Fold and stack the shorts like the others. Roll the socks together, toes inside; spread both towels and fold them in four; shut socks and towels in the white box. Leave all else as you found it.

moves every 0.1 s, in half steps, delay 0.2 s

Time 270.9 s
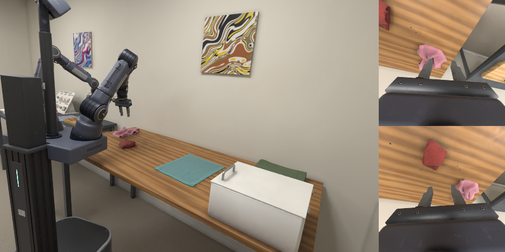C513 R382581636507596526403500525046e408484564 L327581669514594531408501538046e272483607

R455536569504494499497 L502534599509512495500
R456534565504494499500 L503532593510512497500
R460530560504496499500e478542560 L502530585508510497500
R467524551504498499500 L504524572506508497500
R474520542504498499500 L502520560506506497500
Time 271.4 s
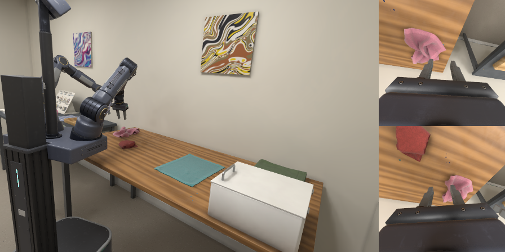C513 R370591655507596529402500521043e401494583 L327591696520591535413500549043e274498623

R485510522 L502510532
R495502505 L501502508502502500500
hold
hold
L500498498
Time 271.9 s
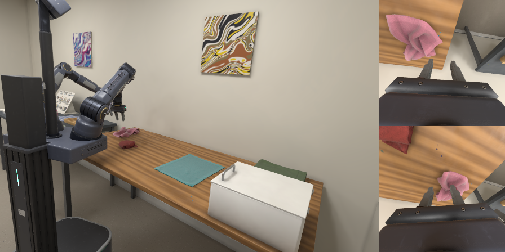C513 R365595662507595530402500520043e398498588 L328595706523590537415500552043e274504628

hold
R502500498
hold
R502498498
R502498498
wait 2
R499510506 L506510501
R496522515500504502503 L515522506
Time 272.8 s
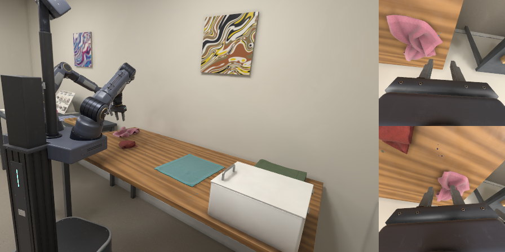C513 R366595662507595530402500520043e399498588 L328595706523590537415500552043e274504628

R493532523500508502500 L519532509502500498500
R493536525500508500504 L522536511502500498497
R493542525500508500500 L520542511
R493548525500510500503 L522548511
R495552525502512500500 L522552511e517550524
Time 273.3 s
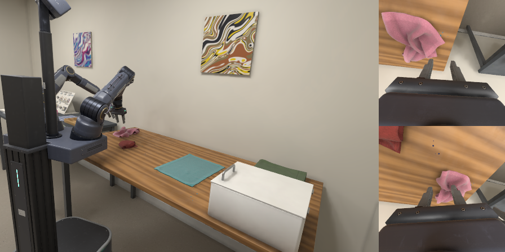C513 R364603668508595530403500526047e395505595 L332603709524590537415501552043e278511632

R495552523502512502500 L522552511500500498500e515552522
R497554519502512502500 L518554510
R498556516500510500504 L515554508
R500554514500510500500 L513554506502500498500
R501552510500510502500 L511552507
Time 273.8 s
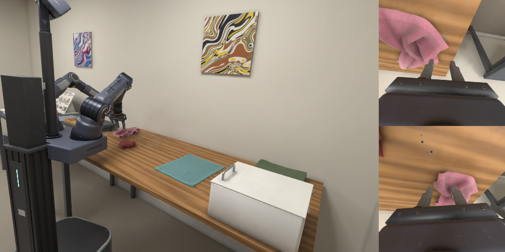C513 R363618674510595529407499535054e389516602 L337618712524590537415502552040e283523637

R501550508502510502500e493544519 L509550505
R503546506502508500504 L509544505
R501542504500508500500 L506540503
R500532502500506500500 L502530502
R500518500 L500518500
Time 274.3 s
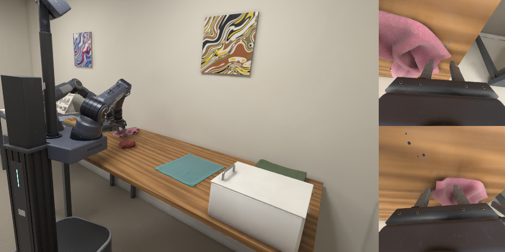C513 R364631677512595528410499543058e387525607 L340631714525589537415502552040e286533640

hold
hold
R501498496
hold
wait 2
L502496498
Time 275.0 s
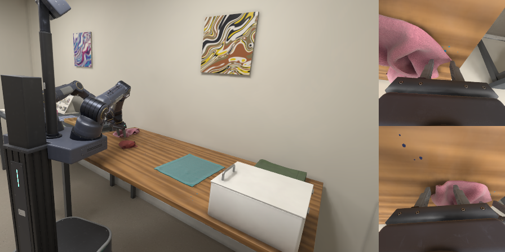C513 R364633677512595528410498544058e386527607 L340633714525589537415502552040e287535640

L504496497
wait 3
R500506498 L499506496
R500512498 L499512496
R500510498 L500510498
hold
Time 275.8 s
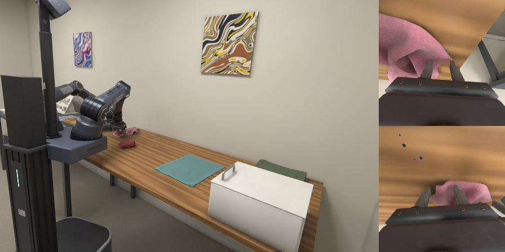C513 R364634677512595528410498544058e385528608 L340634714525589537415502552040e287536640

hold
hold
R502502498 L500502498
R502504498 L500504498
hold
hold
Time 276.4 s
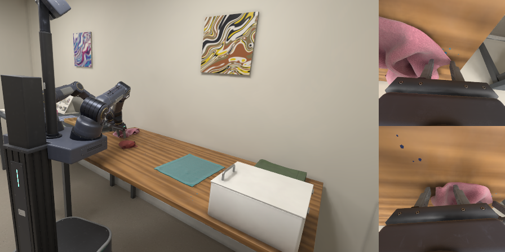C513 R364636677512595528410498544058e385529608 L340635714525589537415502552040e288537640

R500504498
R500506498
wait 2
R500504498500500500495 L501502496500500498495
R498504500
hold
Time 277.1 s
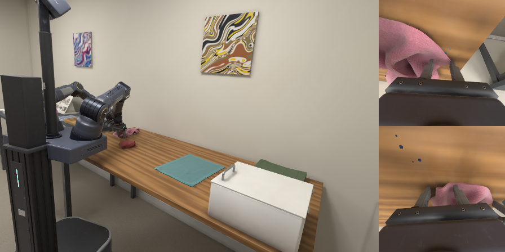C513 R364636677512595529410498544058e385529608 L340635714525589538415502552040e287537640

R496504501 L501502496500500500495
hold
R498504498500500498495 L501502496500500500495
R498504498
R498504498500500498495 L503502495498500500495
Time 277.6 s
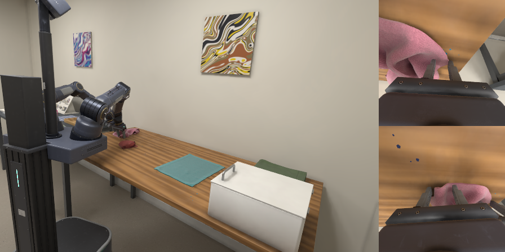C513 R363636678511595529410497544048e385530608 L340635714526589538415503552027e287537640

R496504499
R498504498498500498495 L503502495500500500495
R496504499
R498502498500500500495 L501502496500500500495
R498502498500500500500
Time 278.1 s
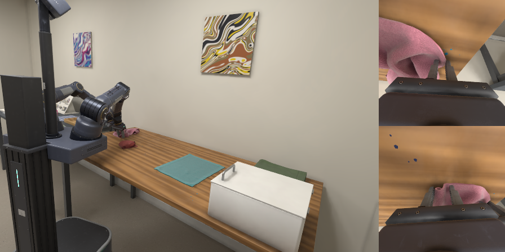C513 R362636678512595529410498544037e384530608 L341635714526589538415503552017e288537640

R498502498500500498495 L501502496498500500496
hold
R498502500500500500495 L501502496500500502497
hold
R500502498498500500495
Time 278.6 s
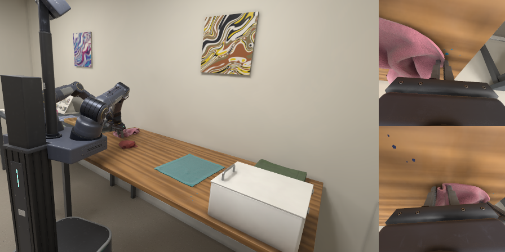C513 R361636679512595529410498544023e384530608 L341635714526589537415503552005e288537640

hold
R501504496500500498495
hold
R501502496500500500496
hold
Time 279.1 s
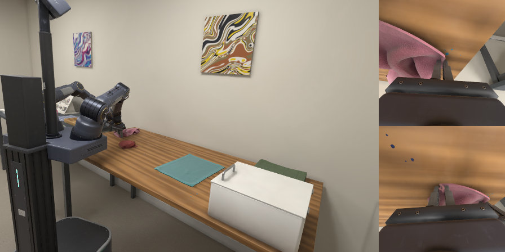C513 R361636679512595529410498544014e383530609 L341635714526589538414502552005e288537640

R501504496500500500497
hold
R501502496498500498497
hold
hold
